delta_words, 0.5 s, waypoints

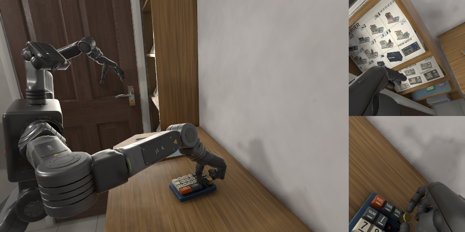R 98 424 620, 0 100 0, 91 -1 42, 9, tips 17 30 106, 18 64 108, 6 44 70, -10 40 61, -22 39 55. L -354 141 1214, 0 100 0, -87 0 -49, 96, tips 15 12 123, 21 -106 124, 4 -106 125, -13 -107 122, -28 -104 102. Base. Camera 451, -1 29 96, 100 5 0

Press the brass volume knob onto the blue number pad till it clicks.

R left 18 up 9 near 10 tipnear 2 tipleft 4 open 1t500500500i500499500m500500504r500500503l501499504 L away 1 B500500500
